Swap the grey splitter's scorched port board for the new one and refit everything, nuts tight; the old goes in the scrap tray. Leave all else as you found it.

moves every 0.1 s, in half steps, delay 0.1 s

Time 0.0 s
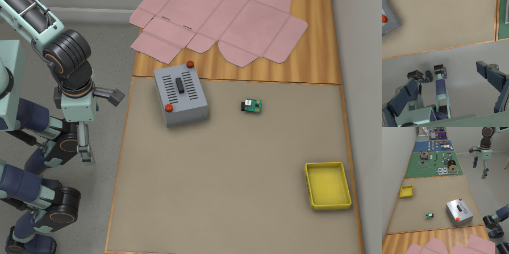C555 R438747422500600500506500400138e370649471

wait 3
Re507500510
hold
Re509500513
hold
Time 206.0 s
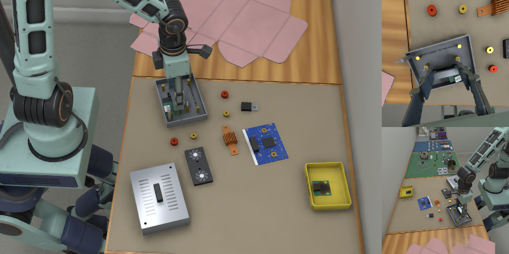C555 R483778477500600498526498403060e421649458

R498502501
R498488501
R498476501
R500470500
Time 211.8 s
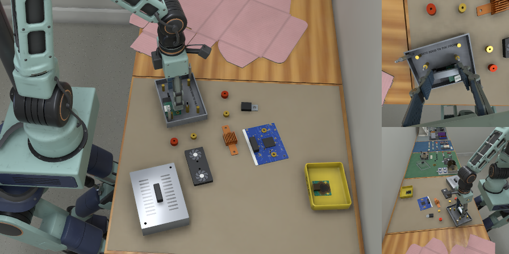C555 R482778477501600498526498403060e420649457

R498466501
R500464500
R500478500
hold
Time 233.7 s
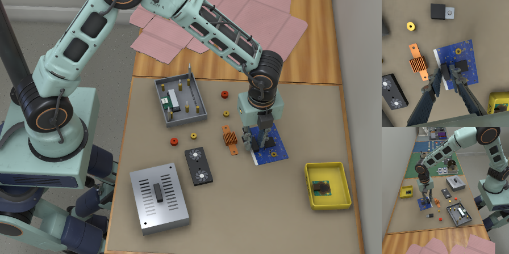C555 R535783443500600500597500526014e462666459

hold
hold
hold
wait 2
R492480506
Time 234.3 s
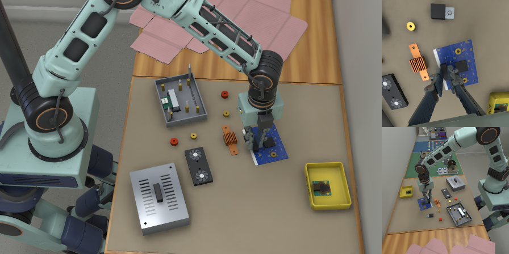C555 R535783443500600500597500526013e462666459

R479462513e468478506
R456454525
R436458537
R424462546
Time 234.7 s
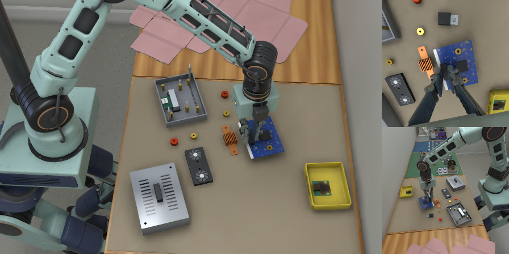C555 R526775448501600500597499526013e451659460

R420468549
R418474548
R418474548
R420474549
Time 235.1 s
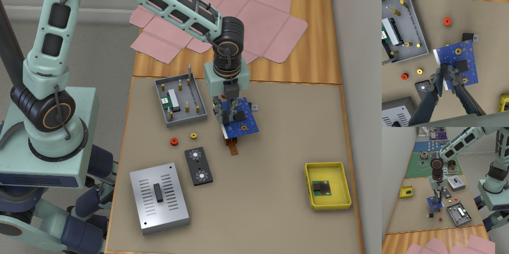C555 R510769457501600500597499526013e433651455

R420474549
R418474548
R418474548
R421476548
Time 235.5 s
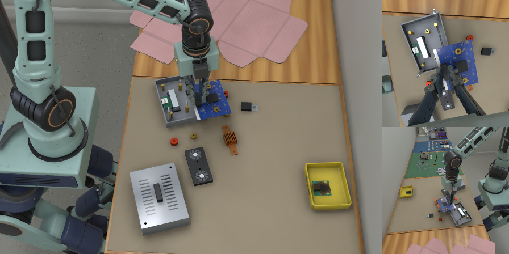C555 R493763467501600500597499526013e419647443

R428480543
R445492533
R465506520501498502500
R485508511
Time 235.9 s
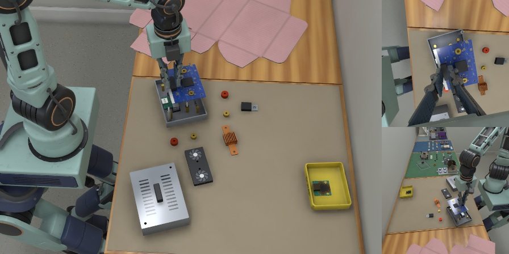C555 R479760475501600500597499526013e413646436

hold
R500500500
hold
R500502500
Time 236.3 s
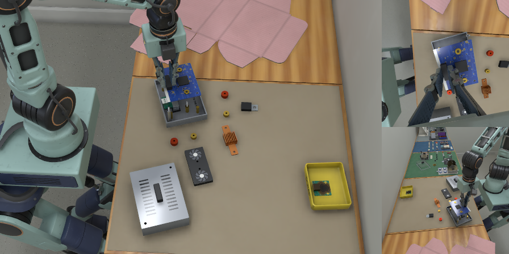C555 R478761476500600500596500527013e413646436

R500516500
R500530503
R501536502
R500532500
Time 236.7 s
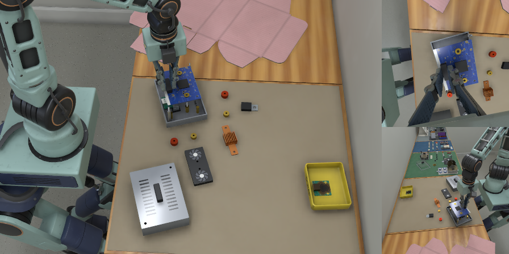C555 R478767477500600500596500527013e416647439

R500522500
R500514500
R500510500
R500510500
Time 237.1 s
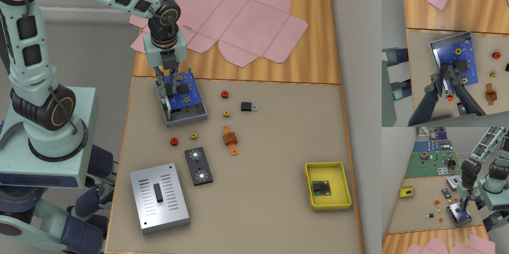C555 R478771477500600500596500527013e417647442

R500514500
R500518500
R500520500
R500518500
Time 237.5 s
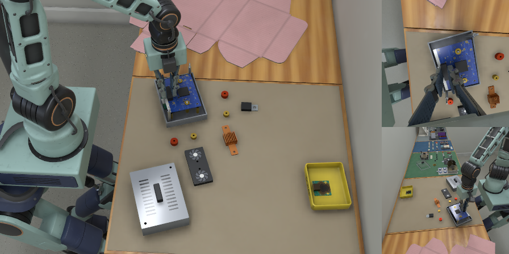C555 R478774477500600500596500527013e419647445

R500512500
R500506500
R500502500
hold
hold
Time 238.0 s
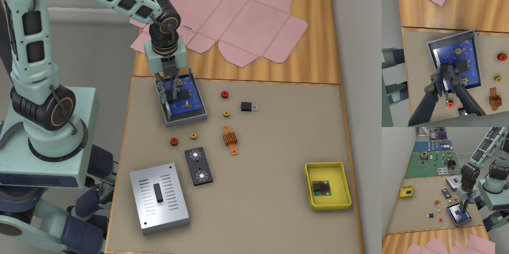C555 R478776477500600500596500527013e420647446

R500502500500500500512
hold
hold
hold
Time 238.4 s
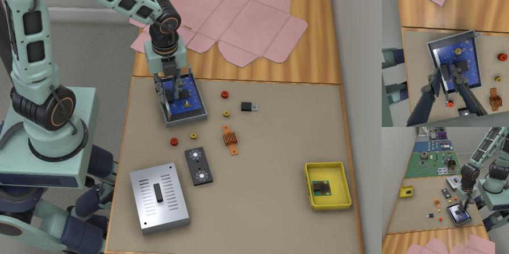C555 R478776477500600500596500527026e420647446

hold
hold
R502476499
R508454494500500500519
R531454478
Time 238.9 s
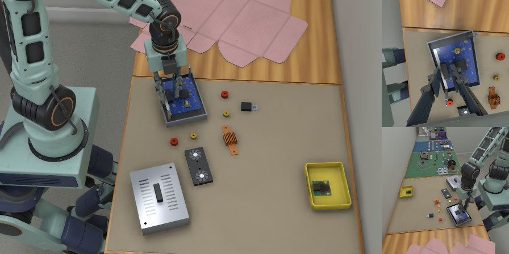C555 R478771476500600500596500527027e418647443

R556472459
R577488446
R582502440e543510548
R587514439
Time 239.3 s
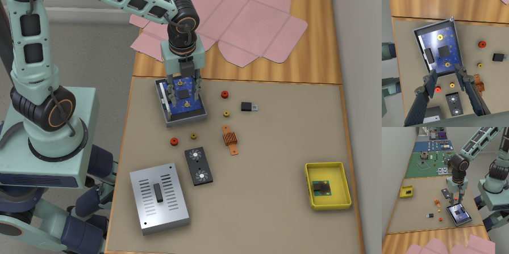C555 R493768465500600501596500527045e423648448

R588522438499502498500
R589526435
R585526437
R569522449
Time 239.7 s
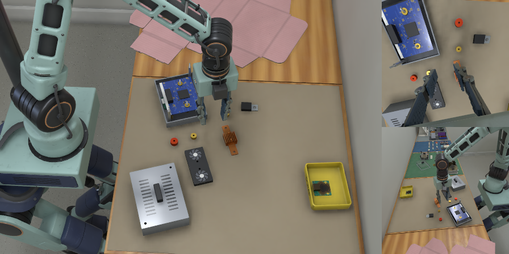C555 R512773452499600500597501526045e440654458

R550514466
R524506482
R506502495
hold
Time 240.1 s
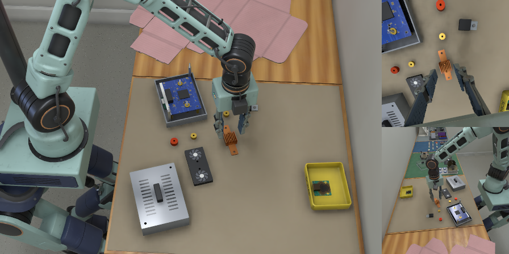C555 R519775447500600500597500526045e447657459

hold
hold
hold
R501520502500500500492
R501540502
